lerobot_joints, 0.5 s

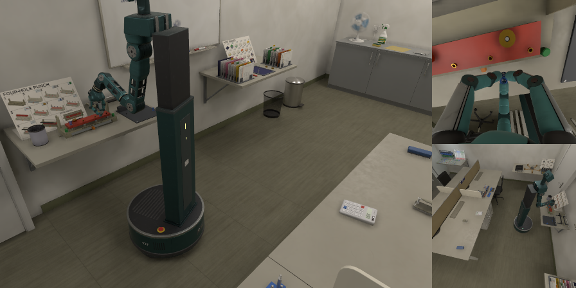R joints 10 8 115 23 -90 149, 458 -24 94, 0 -1 -100, -88 -47 1, 10, tips 0 -13 152, 10 6 152, -12 7 152. Torso joints 675. Base. Camera -908 1329 950, 32 -79 -52, -92 -39 2
{"j1.pos": 9.8, "j2.pos": 8.2, "j3.pos": 115.1, "j4.pos": 22.8, "j5.pos": -90.0, "j6.pos": 149.0, "grip.pos": 7, "thumb_x.pos": 0.0, "thumb_y.pos": -13.4, "thumb_z.pos": 151.7, "index_x.pos": 10.4, "index_y.pos": 6.0, "index_z.pos": 152.0, "middle_x.pos": -12.0, "middle_y.pos": 6.9, "middle_z.pos": 152.0, "t1.pos": 674.7, "forward.pos": 0.0, "left.pos": 0.0, "turn_left.pos": 0.0}

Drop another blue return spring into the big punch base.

{"j1.pos": -1.5, "j2.pos": 19.3, "j3.pos": 101.0, "j4.pos": 23.1, "j5.pos": -86.7, "j6.pos": 148.7, "grip.pos": 0, "thumb_x.pos": 0.0, "thumb_y.pos": -6.3, "thumb_z.pos": 148.1, "index_x.pos": -0.7, "index_y.pos": -0.5, "index_z.pos": 146.2, "middle_x.pos": -1.9, "middle_y.pos": 0.9, "middle_z.pos": 146.8, "t1.pos": 674.6, "forward.pos": 0.0, "left.pos": 0.0, "turn_left.pos": 0.0}
